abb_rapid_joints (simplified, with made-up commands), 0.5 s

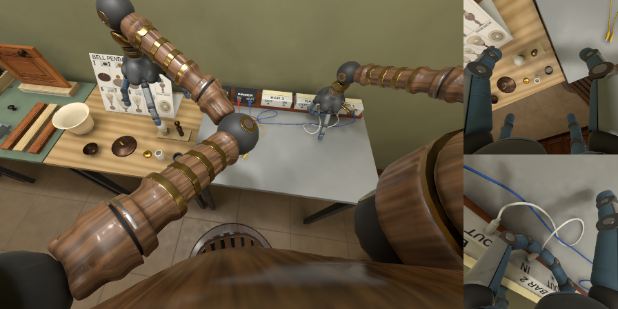R joints 71 89 -118 90 84 -58 -49, 649 -575 39, 9 -3 -100, 31 95 0, 2, tips 0 -11 163, 134 0 167, 0 11 163, -136 0 165. L joints -54 69 69 107 -74 -116 44, 657 165 287, 0 0 -100, 0 -100 0, 195, tips 0 110 179, 110 0 179, 0 -110 179, -110 0 179. Torso joints 423. Base. Camera 101 -17 799, 47 -8 -88, -18 -98 0
T_ROB_R: MoveAbsJ [70.6,88.6,-118.0,90.1,83.8,-57.6,-49.4], v10, fine, tool0;
T_ROB_R: g_MoveTo 1.9;
T_ROB_R: Set_thumb [0.0,-10.8,163.3];
T_ROB_R: Set_index [133.8,0.1,167.0];
T_ROB_R: Set_middle [0.4,10.7,163.1];
T_ROB_R: Set_ring [-136.2,0.1,165.3];
T_ROB_L: MoveAbsJ [-53.5,68.8,68.6,107.4,-74.2,-115.6,43.8], v10, fine, tool0;
T_ROB_L: g_MoveTo 195.4;
T_ROB_L: Set_thumb [0.0,109.8,178.8];
T_ROB_L: Set_index [109.7,0.0,178.8];
T_ROB_L: Set_middle [0.0,-109.7,178.8];
T_ROB_L: Set_ring [-109.8,0.0,178.8];
Set_torso [423.0];
Set_base [0.0,0.0,0.0];

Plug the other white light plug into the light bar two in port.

T_ROB_R: MoveAbsJ [70.1,88.3,-117.8,89.2,84.3,-58.0,-50.0], v10, fine, tool0;
T_ROB_R: g_MoveTo 0.0;
T_ROB_R: Set_thumb [0.0,-8.7,161.9];
T_ROB_R: Set_index [133.7,0.1,167.1];
T_ROB_R: Set_middle [0.0,7.1,160.6];
T_ROB_R: Set_ring [-134.0,0.0,166.9];
T_ROB_L: MoveAbsJ [-53.5,68.8,68.6,107.3,-74.2,-115.6,43.8], v10, fine, tool0;
Set_base [-0.1,0.1,0.0];
